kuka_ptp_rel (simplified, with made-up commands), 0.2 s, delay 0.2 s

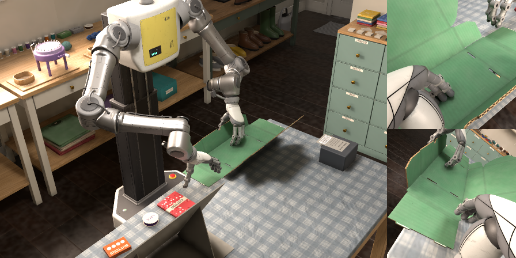R joints 41 60 -49 93 97 -61 -53, 607 -309 927, 0 -4 -100, 15 99 -4, 104, tips 7 -25 126, 25 126 127, 7 126 127, -11 127 123. L joints 28 25 -55 117 24 -82 65, 499 -4 912, -25 -23 -94, -95 22 20, 83, tips 11 -2 133, 25 -100 135, 7 -101 135, -11 -99 131. Torso joints 847. Base. Camera 1544 -1328 2059, -57 61 -55, 74 67 -4

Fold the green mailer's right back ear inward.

R: PTP_REL {A1 4.82, A2 -5.10, A3 -1.25, A4 -10.99, A5 1.13, A6 -1.92, A7 -4.62}
R: SET_thumb({thumb_x 0.4, thumb_y 0.6, thumb_z -0.2})
R: SET_index({index_x -0.1, index_y -1.4, index_z 0.2})
R: SET_middle({middle_x -1.0, middle_y 0.0, middle_z -0.1})
L: PTP_REL {A1 -0.05, A2 -0.01, A3 -0.06, A4 0.13, A5 -0.13, A6 -0.08, A7 0.07}
L: GRIP(67.8)
L: SET_thumb({thumb_x 0.3, thumb_y 0.4, thumb_z 1.2})
L: SET_middle({middle_x 0.0, middle_y 0.7, middle_z -1.0})
L: SET_ring({ring_x -0.1, ring_y -1.2, ring_z -0.6})
